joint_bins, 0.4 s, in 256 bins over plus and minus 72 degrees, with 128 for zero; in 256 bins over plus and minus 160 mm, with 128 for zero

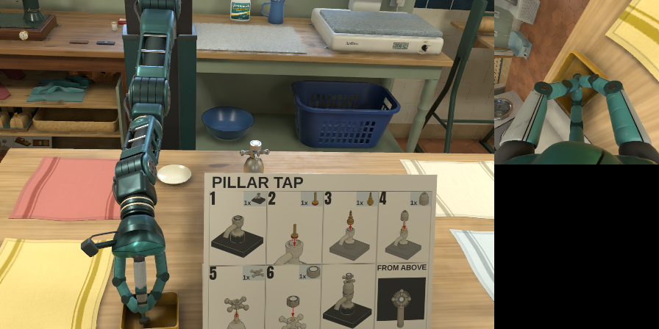R joints 7 60 30 23 -20 156, 833 -67 42, 53 1 -85, -85 -1 -53, 1, tips 0 -5 150, 12 7 152, -7 4 150. Torso joints 561. Base. Camera 1394 -32 716, -81 19 -55, 19 98 7

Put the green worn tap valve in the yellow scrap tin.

128 128 127 129 129 127 0 128 128 128 128 128 128 128 128 128 128 128 128 128
